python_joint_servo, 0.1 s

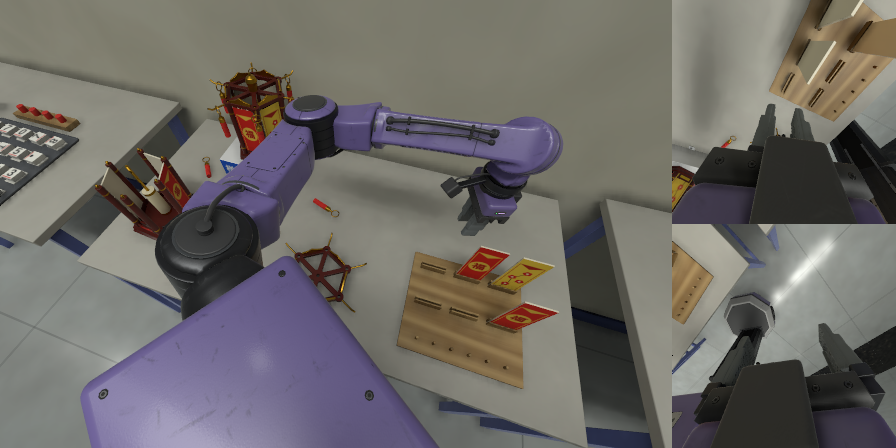R joints 135 101 74 126 -7 -162 101, 330 -420 354, 0 0 -100, 0 -100 0, 94. L joints 80 38 102 98 -56 -121 60, 508 135 218, -1 1 -100, -64 -77 0, 25. Torso joints 810. Base. Head 52 57. Camera 93 55 712, 33 43 -84, 79 -61 0
right.servo_j([2.356, 1.756, 1.296, 2.193, -0.120, -2.820, 1.760])
right.gripper.move(0.094)
left.servo_j([1.397, 0.669, 1.783, 1.719, -0.969, -2.103, 1.051])
left.gripper.move(0.025)
torso.move(0.810)
base.move(0.000, 0.000, 0.000)
head.move(0.910, 1.001)

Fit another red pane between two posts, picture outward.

right.servo_j([2.352, 1.755, 1.303, 2.192, -0.112, -2.825, 1.766])
left.servo_j([1.372, 0.473, 1.799, 1.548, -1.032, -2.106, 0.850])
head.move(0.907, 1.001)
